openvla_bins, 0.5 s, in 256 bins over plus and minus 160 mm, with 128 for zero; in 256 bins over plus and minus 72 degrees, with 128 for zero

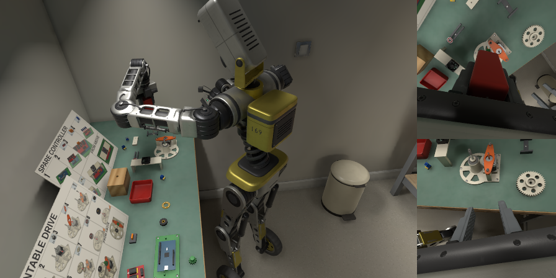R -52 -106 1386, -60 75 28, -34 -56 76, 42. L -289 -150 1279, 6 79 61, 79 -41 46, 42. Base. Camera 902, -6 -79 -61

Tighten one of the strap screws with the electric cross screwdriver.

128 128 128 128 128 128 96 132 133 142 128 131 130 75 128 128 128
